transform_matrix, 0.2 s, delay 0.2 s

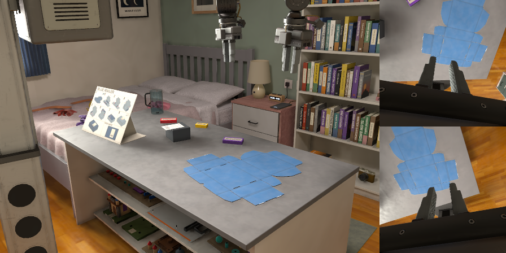R 692 -170 1033, -1 7 -100, 1 -100 -7, 26. L 687 150 1034, 0 -7 -100, 1 -100 7, 26. Base. Camera -113 -973 1209, 45 83 -31, 87 -49 -3
right matrix: 1.000 0.015 -0.005 0.692 0.015 -0.997 0.072 -0.170 -0.004 -0.072 -0.997 1.033; gripper: 0.026
left matrix: 1.000 0.015 0.000 0.687 0.014 -0.997 -0.073 0.150 -0.002 0.073 -0.997 1.034; gripper: 0.026
base: 0.000 0.000 0.000

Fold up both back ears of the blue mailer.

right matrix: 1.000 0.015 -0.005 0.692 0.015 -0.997 0.073 -0.171 -0.004 -0.073 -0.997 1.013
left matrix: 1.000 0.015 -0.001 0.687 0.015 -0.997 -0.073 0.149 -0.002 0.073 -0.997 1.013
